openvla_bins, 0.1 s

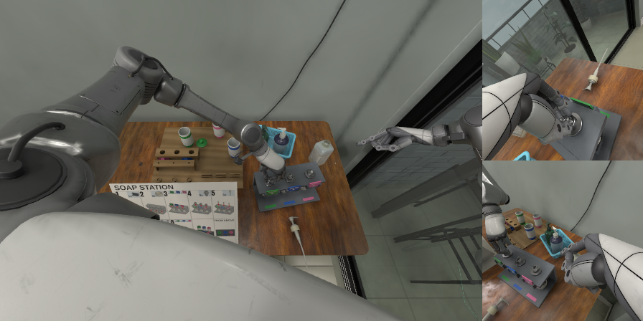R 452 -15 651, -48 70 53, -43 -71 56, 0, tips 27 85 103, 30 114 134, 5 43 70, -11 40 63. L 113 67 762, 0 52 85, -92 -34 21, 8, tips 17 -38 134, 26 -62 135, 7 -63 134, -12 -46 60. Base. Head 22 58. Camera 847, 0 -53 -85

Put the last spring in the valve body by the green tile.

128 128 128 128 128 128 0 128 128 128 128 128 128 128 128 128 128 128 128 128 128 128 128 128 128 22 128 130 128 128 127 128 128 127 128 128 128 128 128 128 128 128 128
